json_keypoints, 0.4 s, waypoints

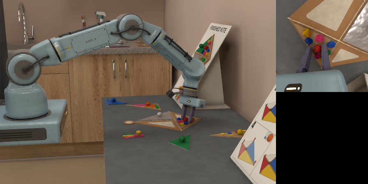R 662 97 783, -22 -16 -96, -57 82 -1, 27. Camera 329 -1314 1234, 10 97 -23, 99 -11 -1
{"arm": {"points": [688.5, 116.6, 898.8, 675.7, 77.6, 783.6, 648.5, 116.3, 783.2]}}

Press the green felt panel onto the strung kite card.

{"arm": {"points": [681.3, 106.4, 936.8, 670.0, 65.8, 821.2, 641.0, 111.7, 820.7]}}
